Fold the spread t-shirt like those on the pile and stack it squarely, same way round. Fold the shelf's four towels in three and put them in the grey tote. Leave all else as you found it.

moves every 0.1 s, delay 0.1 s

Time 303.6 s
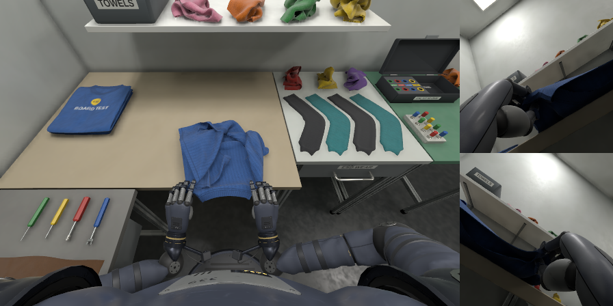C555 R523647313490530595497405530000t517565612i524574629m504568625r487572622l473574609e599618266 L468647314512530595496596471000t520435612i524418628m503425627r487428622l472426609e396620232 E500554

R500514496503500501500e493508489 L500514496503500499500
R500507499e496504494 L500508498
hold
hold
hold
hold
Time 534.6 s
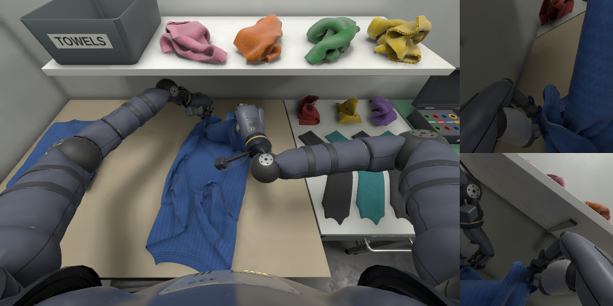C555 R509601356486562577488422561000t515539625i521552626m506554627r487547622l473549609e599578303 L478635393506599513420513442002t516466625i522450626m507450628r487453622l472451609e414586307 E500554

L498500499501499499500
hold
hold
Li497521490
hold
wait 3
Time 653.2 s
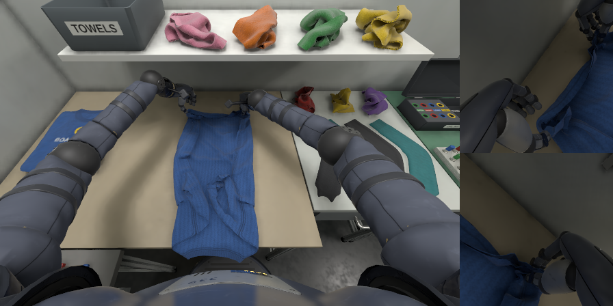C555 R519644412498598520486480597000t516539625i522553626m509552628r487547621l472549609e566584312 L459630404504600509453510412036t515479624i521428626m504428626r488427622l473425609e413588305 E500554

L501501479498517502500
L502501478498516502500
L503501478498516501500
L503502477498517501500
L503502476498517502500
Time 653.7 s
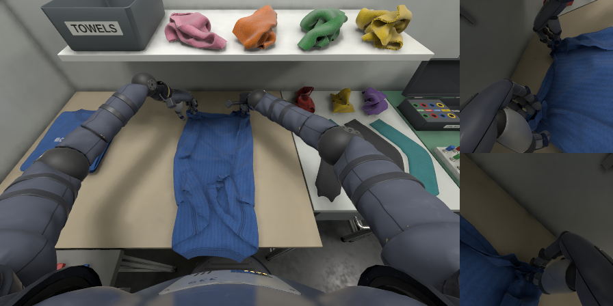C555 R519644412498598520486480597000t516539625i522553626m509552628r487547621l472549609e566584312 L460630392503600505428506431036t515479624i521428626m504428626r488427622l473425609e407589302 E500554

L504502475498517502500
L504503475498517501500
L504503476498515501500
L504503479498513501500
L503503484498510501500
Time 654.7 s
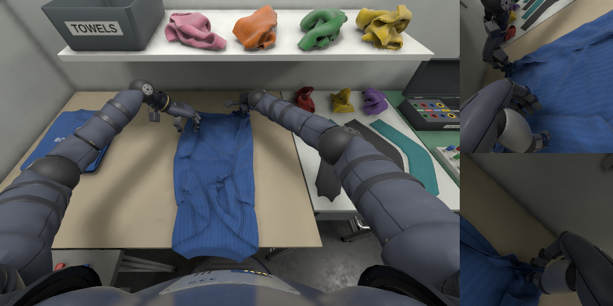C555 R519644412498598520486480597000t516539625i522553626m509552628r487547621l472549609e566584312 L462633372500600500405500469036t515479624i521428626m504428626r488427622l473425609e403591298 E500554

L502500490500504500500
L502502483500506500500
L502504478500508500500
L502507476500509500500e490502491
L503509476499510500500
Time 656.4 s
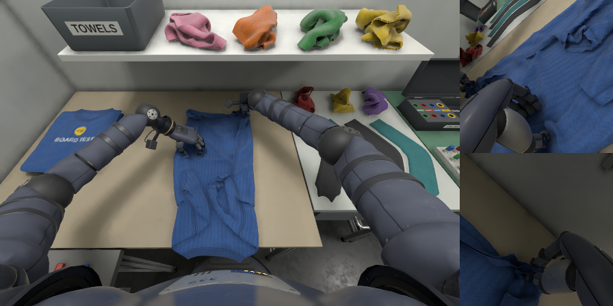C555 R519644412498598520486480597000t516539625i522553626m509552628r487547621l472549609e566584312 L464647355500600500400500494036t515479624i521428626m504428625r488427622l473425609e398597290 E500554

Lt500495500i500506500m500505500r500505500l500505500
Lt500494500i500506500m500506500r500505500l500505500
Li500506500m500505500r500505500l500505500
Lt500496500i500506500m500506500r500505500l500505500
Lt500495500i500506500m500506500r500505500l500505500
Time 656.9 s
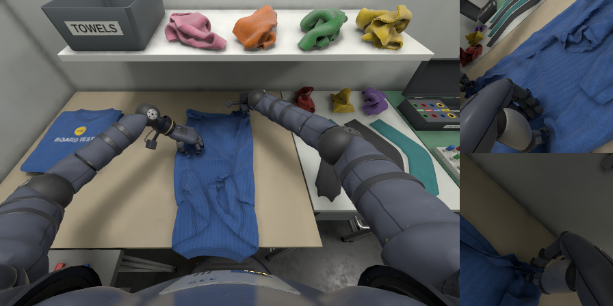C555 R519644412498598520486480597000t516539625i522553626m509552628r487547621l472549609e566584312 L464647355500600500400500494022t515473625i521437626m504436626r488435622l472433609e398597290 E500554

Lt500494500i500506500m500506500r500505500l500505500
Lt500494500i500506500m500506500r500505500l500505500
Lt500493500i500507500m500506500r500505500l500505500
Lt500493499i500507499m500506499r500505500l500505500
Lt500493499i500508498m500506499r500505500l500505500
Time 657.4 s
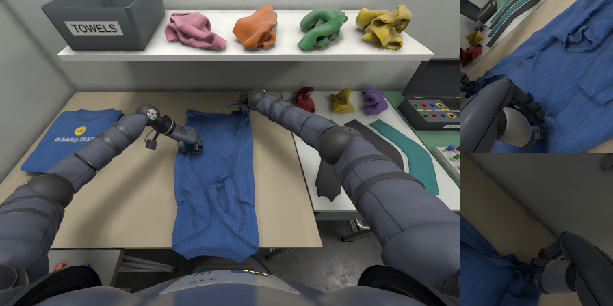C555 R519644412498598520486480597000t516539625i522553626m509552628r487547621l472549609e566584312 L464647355500600500400500494008t515467625i521445626m504444626r488443622l472441609e398597290 E500554

Lt500493499m500506499r500505500l500505500
Lm500505500r500505500l500505500
Lt500496499i500502499m500501499r500506500l500506500
Lt502483494i499509497m501505497
Lt503470487i498516493m501509495
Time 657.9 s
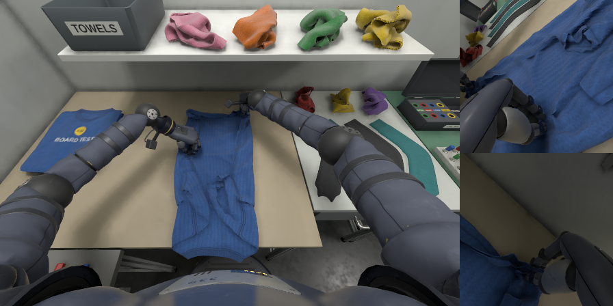C555 R519644412498598520486480597000t516539625i522553626m509552628r487547621l472549609e566584312 L464647355500600500400500494001t515465625i521449626m504449626r487450622l472448609e398597290 E500554

Lt505462481i497521490m501512494
hold
hold
hold
Li497521490
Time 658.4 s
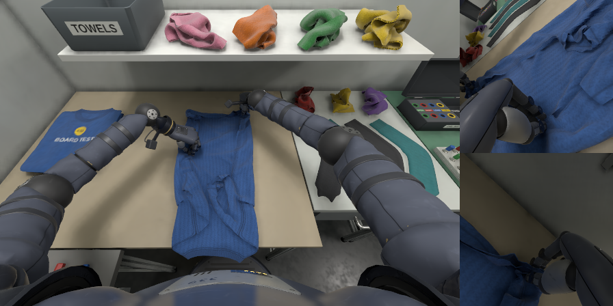C555 R519644412498598520486480597000t516539625i522553626m509552628r487547621l472549609e566584312 L464647355500600500400500494000t516462625i522449626m503451625r487453622l472451609e398597290 E500554

hold
hold
hold
L502496500
L504492500
L504490500
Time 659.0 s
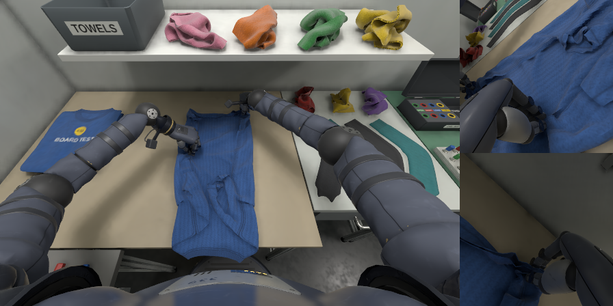C555 R519644412498598520486480597000t516539625i522553626m509552628r487547621l472549609e566584312 L465646354500600500400500494000t516462625i521449626m503452625r487453622l472451609e398597290 E500554

L504490500
L502493500
hold
hold
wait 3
L500504500
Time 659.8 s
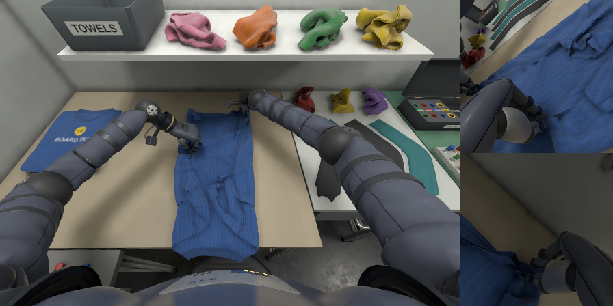C555 R519644412498598520486480597000t516539625i522553626m509552628r487547621l472549609e566584312 L466643354500600500400500494000t516462625i521449626m504452625r487453622l472451609e398596290 E500554

L499508500
L498509500
L498508500
L499506500
hold
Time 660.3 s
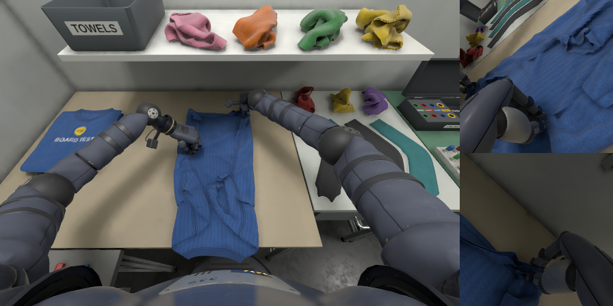C555 R519644412498598520486480597000t516539625i522553626m509552628r487547621l472549609e566584312 L465647354500600500400500494000t516462625i522449626m504452625r487453622l472451609e399597290 E500554

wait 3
L499500500t504465482i497521490m501507496
Lt502478490i499509496m501499499r499492501l499493501
Lt500502498i499491500m501489500r499482501l499481501
Lt499518500i499480499m500477501r500475500l500475500
Lt499523501i499479499m500479501r500481499
Lm500483500r501490499
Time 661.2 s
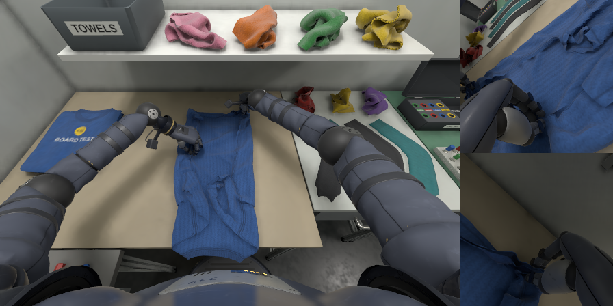C555 R519644412498598520486480597000t516539625i522553626m509552628r487547621l472549609e566584312 L465647355500600500400500494000t515460623i522444626m504446624r487442623l471440610e399597290 E500554

Lt500508500i500494500m500494500r501496499l501496499
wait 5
Lt500499500
hold
hold
hold
hold
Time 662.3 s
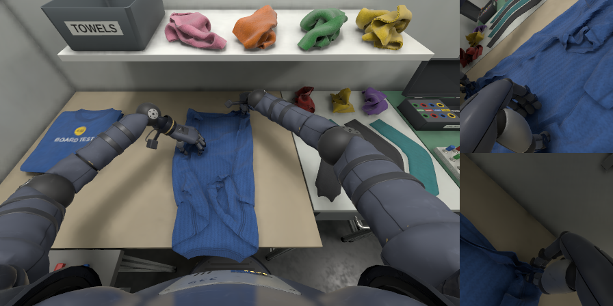C555 R519644412498598520486480597000t516539625i522553626m509552628r487547621l472549609e566584312 L465647355500600500400500494038t515480624i521426625m504427625r488426621l472424609e399597290 E500554

hold
L500500500500500499500
L500499500500500495500
L500499500500500491500
L499499500501500490500
L499500499501500490500
hold
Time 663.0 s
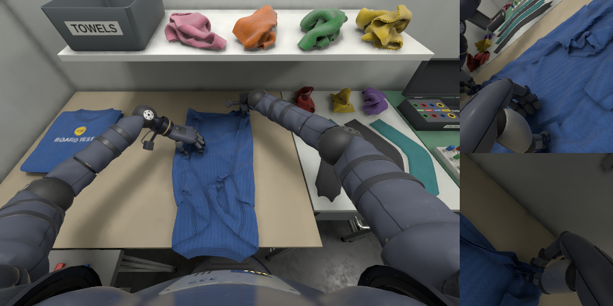C555 R519644412498598520486480597000t516539625i522553626m509552628r487547621l472549609e566584312 L465646355511599501401511494038t515480624i521427625m504427625r488426621l472424609e398599287 E500554

hold
hold
L500498500500499500500t501496500i500505500m500505500r500504500l500505500
L499495499500496501500
L497491499500493502500r500504500
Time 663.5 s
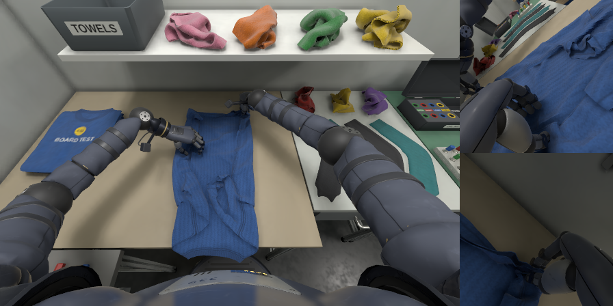C555 R519644412498598520486480597000t516539625i522553626m509552628r487547621l472549609e566584312 L465646354515599501401516493037t515479624i521427625m504427625r488427621l472425609e397600286 E500554

L496488498499490502500t500497500m500501500r500506500l500506500
L495489498499488503500t501489498i500506499m500503499r500506500
L496492498499486503500t500499500i500502500m500501500r500503500l500503500
L496496497499486503500t500493499i500505499m500503499r500504500l500504500e488493492
L496499498499486502500t499505501i500497500m500499500r500496500l500496500
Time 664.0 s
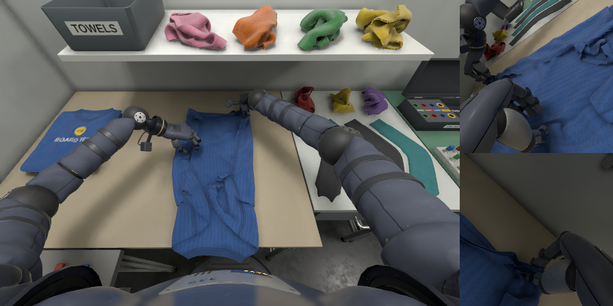C555 R519644412498598520486480597000t516539625i522553626m509552628r487547621l472549609e566584312 L463641354510599502404511474021t516470623i521435625m504433625r488435621l472433609e392598283 E500554

L497500499499486501500
L498500498499485501500
L498500498499485501500
L497500498499486501500
L498500499499486501500
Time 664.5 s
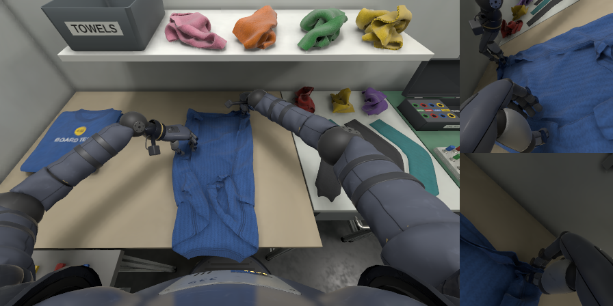C555 R519644412498598520486480597000t516539625i522553626m509552628r487547621l472549609e566584312 L461641353507600503414507449027t515474624i521432625m504432625r488431621l472429609e388596279 E500554

L498500499499485501500
L498500499499485501500
L498500499499486501500
L498499499499486502500
L498499498499485502500
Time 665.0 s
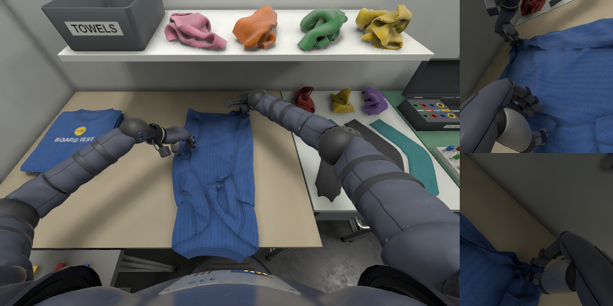C555 R519644412498598520486480597000t516539625i522553626m509552628r487547621l472549609e566584312 L460641352504600502431504428028t515475624i521432625m504432625r488431621l472429609e387597276 E500554

L499500498499485501500
L499500498499486501500
L498500498499486501500
L498501498499486501500
L498505498499489501500
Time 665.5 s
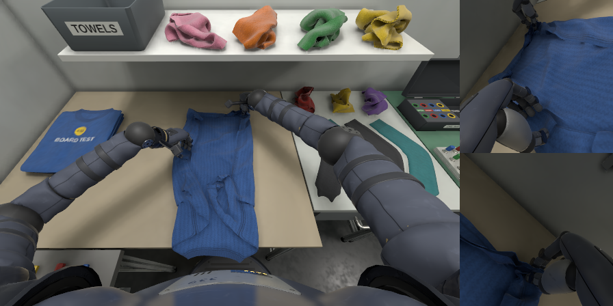C555 R519644412498598520486480597000t516539625i522553626m509552628r487547621l472549609e566584312 L459641351501600501454501411028t515475624i521432625m504432625r488431621l472429609e388600274 E500554

L498509498500493501500
L498514498500496501500
L499515498
L500509500
L500503500
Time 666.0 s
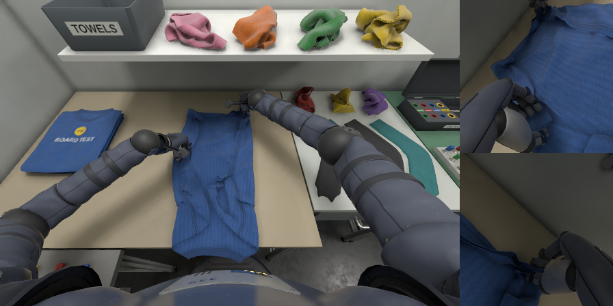C555 R519644412498598520486480597000t516539625i522553626m509552628r487547621l472549609e566584312 L457646350500600500465500406028t515475624i521432625m504432625r488431621l472429609e390604272 E500554

hold
hold
Lt500495500i500503500m500504500r500504500l500505500
hold
Li500503500r500504500l500505500
Lt500496500i500504500m500504500r500504500l501505500
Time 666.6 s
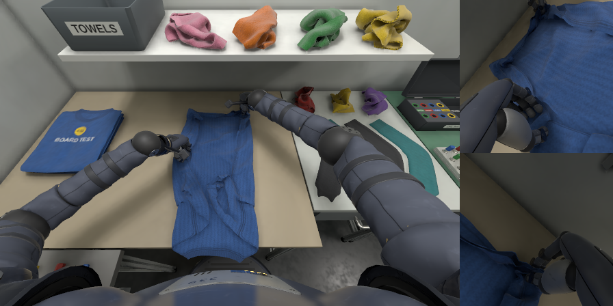C555 R519644412498598520486480597000t516539625i522553626m509552628r487547621l472549609e566584312 L457647350500600500465500406022t515472624i521434625m504435625r488434621l472433609e390604272 E500554

Lt500496500m500504500r500504500l501505500
Li500504500m500504500r500504500l500505500
Lt500496500i500504500m500504500r500504500l500505500
Lt500496500i500504500m500504500r500504500l500505500
Lt500495500i500504500m500504500r500504500l500505500
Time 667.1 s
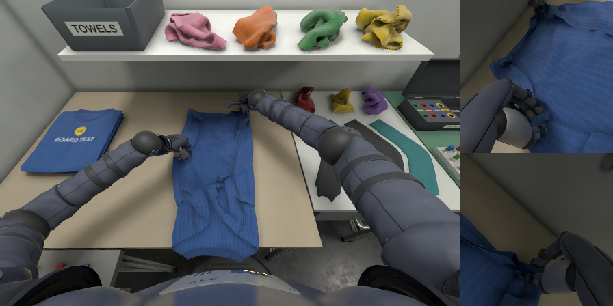C555 R519644412498598520486480597000t516539625i522553626m509552628r487547621l472549609e566584312 L457647350500600500465500406012t515467624i521439625m504440625r488440621l472441609e390604272 E500554

Lt500495500i500505500m500505500r500504500l500505500
Lt500494500i500505500m500505500r500504500l500505500
Lt500494500i500505500m500505500r500504500l500505500
Lt500493500i500506500m500505500r500504500l500505500
Lt500492499i500507499m500506499r500504500
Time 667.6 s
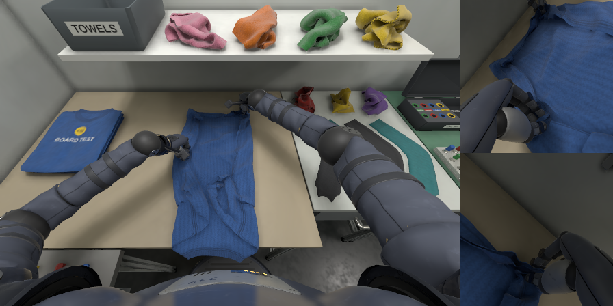C555 R519644412498598520486480597000t516539625i522553626m509552628r487547621l472549609e566584312 L457647350500600500465500406003t515463625i521443626m504446626r488446621l472448609e390604272 E500554

Lt500494499i500508498m500507499r500504500
Lm500505499r500505500
Lt502481493i499511496m501505497
Lt503467486i498517493m501508495
Lt505458479i497522490m502511493
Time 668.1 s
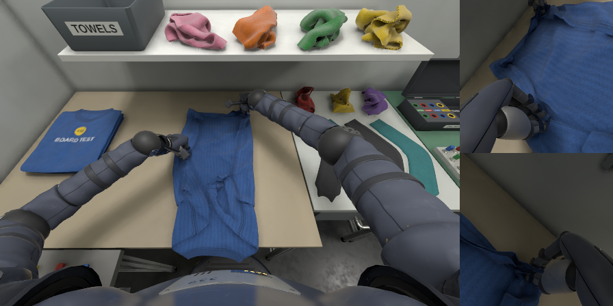C555 R519644412498598520486480597000t516539625i522553626m509552628r487547621l472549609e566584312 L457647350500600500465500406000t515462626i522446626m503448626r488452622l472451609e390604272 E500554

L500501500
hold
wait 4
L501499500
L501496500
L502493500
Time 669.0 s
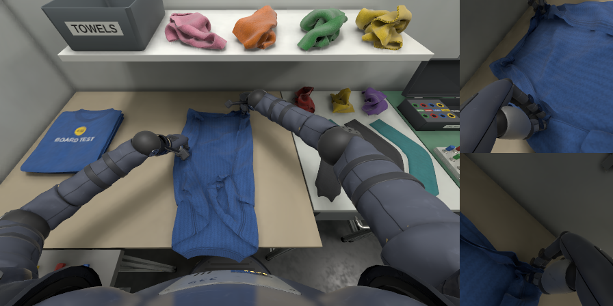C555 R519644412498598520486480597000t516539625i522553626m509552628r487547621l472549609e566584312 L457647350500600500465500406000t516461626i521446626m506447626r488453621l472451609e390604272 E500554

L503491500
L505491500
L507493501
L509495501
L510497500
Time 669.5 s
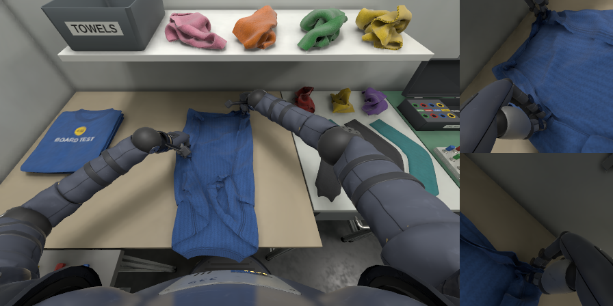C555 R519644412498598520486480597000t516539625i522553626m509552628r487547621l472549609e566584312 L459643350500600500465500406000t516461626i521446626m506447626r488453621l472451609e391603274 E500554

L509498499
L507499500
hold
hold
hold
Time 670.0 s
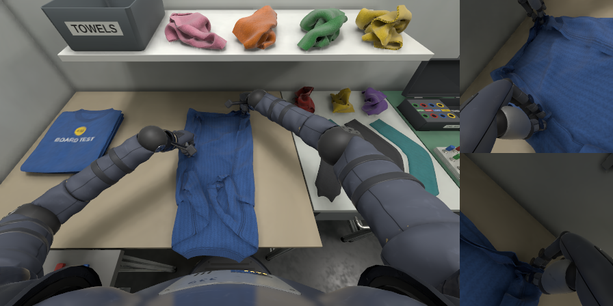C555 R519644412498598520486480597000t516539625i522553626m509552628r487547621l472549609e566584312 L463642350500600500465500406000t516461626i521446626m506447626r488453621l472451609e393605276 E500554

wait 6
L503500500
L506500500
L509501500
L512501500
L514501500
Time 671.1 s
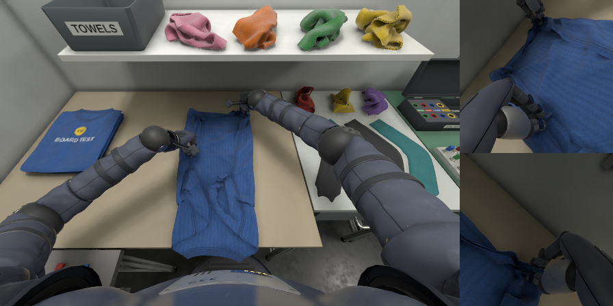C555 R519644412498598520486480597000t516539625i522553626m509552628r487547621l472549609e566584312 L466642350500600500465500406000t516461626i521446626m506447626r488453621l472451609e395606277 E500554

L516502501
L516504501
L516504500e510503507
L514505500
L512506501
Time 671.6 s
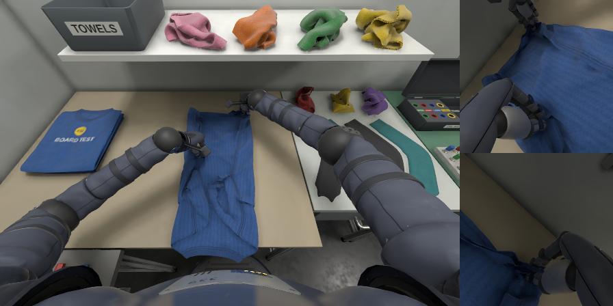C555 R519644412498598520486480597000t516539625i522553626m509552628r487547621l472549609e566584312 L474644350500600500465500406000t516461626i521446626m506447626r488453621l472451609e401608280 E500554

L509506500
L506504500
hold
hold
hold
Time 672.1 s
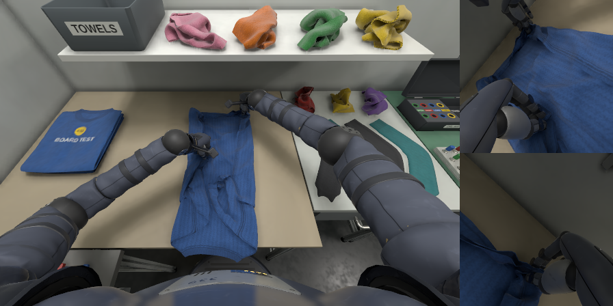C555 R519644412498598520486480597000t516539625i522553626m509552628r487547621l472549609e566584312 L478646350500600500465500406000t516461626i521446626m506447626r488453621l472451609e404610281 E500554

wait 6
L500499500t504462481i498521491m499512494r499499500l500499500
L500497500t502477489i499510495m498503496r499492501l499493501
L500497500t500501497i500493498m498489499r499482501l499482501
L500497500t500516499i500485499m498484500r499479501l500480501
Lt500518499i500483499m499483500r501486500l501486500
Lt500517500m500490500r501491499l501493499
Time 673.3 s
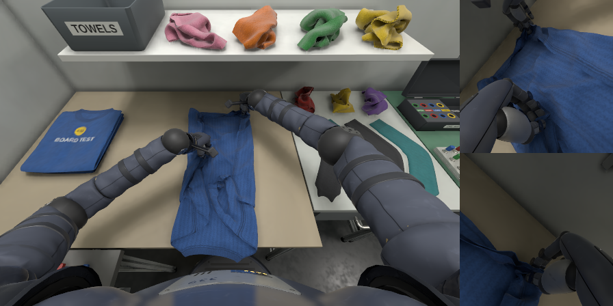C555 R519644412498598520486480597000t516539625i522553626m509552628r487547621l472549609e566584312 L478645350500600500465500406007t515462624i521441625m504439625r487438622l471436610e404609282 E500554

Lt500506500i500495500l501496499
hold
Li500501500m500501500
Lt500499500i500501500l500499500
hold
L500499500
L500495500
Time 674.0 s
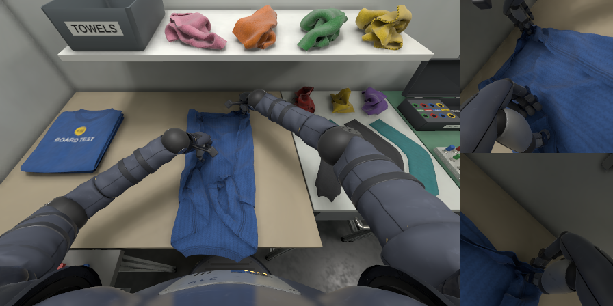C555 R519644412498598520486480597000t516539625i522553626m509552628r487547621l472549609e566584312 L478645350500600500465500406032t515477624i521429625m504430625r488429621l472428609e404609282 E500554

L500489500
L499482501
L498478502
L497476505501500499500
L495477509502499499500
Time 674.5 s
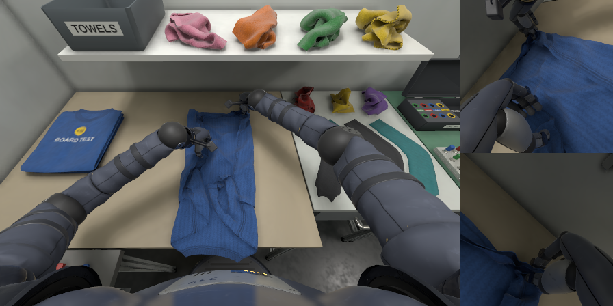C555 R519644412498598520486480597000t516539625i522553626m509552628r487547621l472549609e566584312 L477638351500600500465500406032t515477624i521430625m504430625r488429621l472427609e403607284 E500554

L491479514503498499500
L488480519503498499500
L485482525503498499500
L482485529503499499500
L481489531503499499500
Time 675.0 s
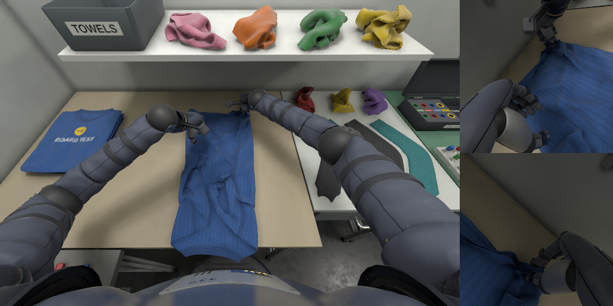C555 R519644412498598520486480597000t516539625i522553626m509552628r487547621l472549609e566584312 L473627358502600505467505406032t515477624i521430625m504430625r488429621l472427609e402603287 E500554

L482493530503499499500
L485496523
L490498516501499500500
L495500508
hold
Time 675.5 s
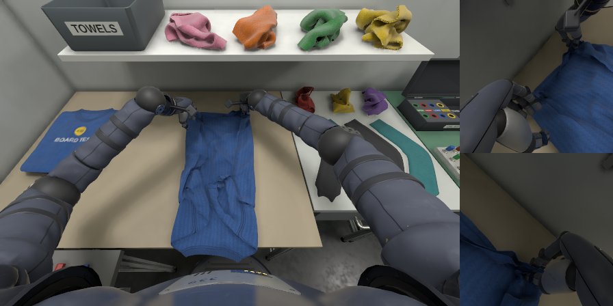C555 R519644412498598520486480597000t516539625i522553626m509552628r487547621l472549609e566584312 L464623374503600509469509405032t515477624i521430625m504430625r488429621l472427609e401599290 E500554

hold
hold
L499501505t500509500i500491500m500491500r500491500l500491500
L497502511500499500500
L495504518500497500500
L494506524500497500500
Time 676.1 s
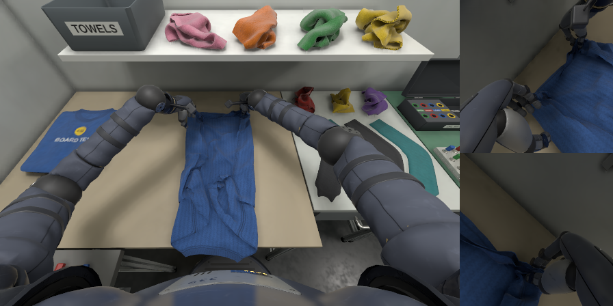C555 R519644412498598520486480597000t516539625i522553626m509552628r487547621l472549609e566584312 L463623377503600509470510405044t515483624i521423625m504424625r488423622l472421610e402599291 E500554

L493508529499496500500
L494510532499496500500
L495511534500496501500
L496511534500496501500
L497512534499496501500
